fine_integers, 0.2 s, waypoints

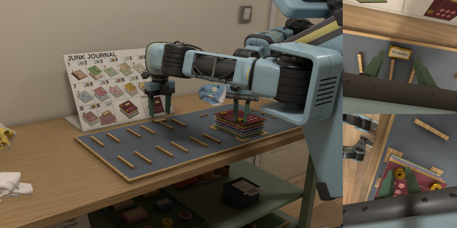R 369 96 84, 0 0 -100, 80 60 0, 24. L 655 244 54, -2 0 -100, -6 -100 0, 62. Base. Camera -486 1040 514, 76 -57 -32, -59 -81 3
36871,9569,8435,13994,28117,-4,2375,65505,24420,5408,-31367,911,353,6244,0,0,0

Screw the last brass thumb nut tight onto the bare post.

36793,9649,8287,17180,26292,-7,0,65436,24399,5392,-31380,1124,408,6244,14,-30,1
